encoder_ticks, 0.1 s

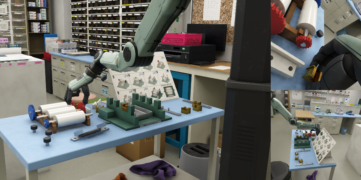R joints 36 37 50 36 -70 -90, 686 -297 22, 14 -16 -98, 74 67 0, 30, tips 20 31 149, 31 81 150, 8 80 150, -13 48 80. Torso joints 749. Base. Camera -135 867 420, 39 -89 -22, -92 -40 2
2455,2464,2615,2456,1250,1029,30,20,31,149,31,81,150,8,80,150,-13,48,80,749,0,0,2048

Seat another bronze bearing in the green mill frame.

2455,2464,2615,2456,1250,1029,23,20,35,149,31,77,150,8,75,150,-13,48,80,749,0,0,2048
